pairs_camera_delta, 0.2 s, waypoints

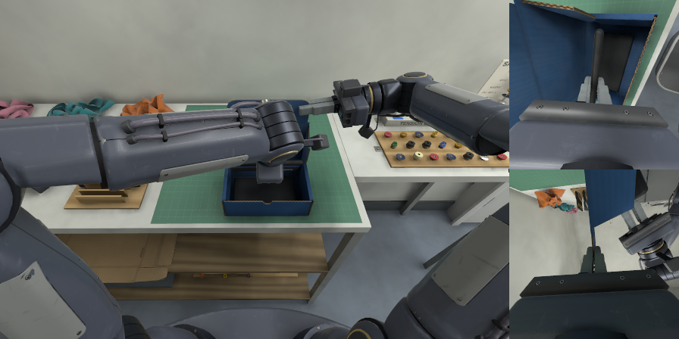R 110 -136 543, -99 11 13, 0 75 -66, 2. L 26 -14 562, -1 17 99, 1 99 -17, 11. Base. Head 0 49. Camera 1379, 0 -66 -75

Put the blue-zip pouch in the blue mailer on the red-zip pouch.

R: position x=+0 y=+0 z=+1 rotation rx=+0.0 ry=+0.3 rz=-0.2 grip=-1 | L: position x=+2 y=+12 z=+34 rotation rx=+0.8 ry=+0.4 rz=-0.1 grip=-2 | base forward=+0 left=+0 turn_left=+0.0
